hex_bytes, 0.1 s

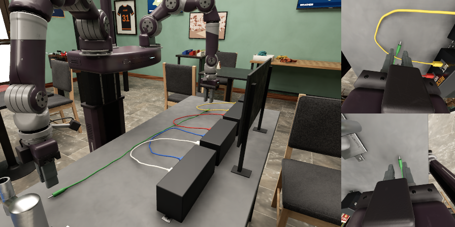R -318 371 441, 0 100 0, -78 0 62, 25. L 220 373 1121, 1 100 0, 79 -1 -62, 25. Base. Camera 439, 0 38 93, 100 -1 0

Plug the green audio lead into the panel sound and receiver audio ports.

7E080582E800800800BBF800800800800800800BBF800800800
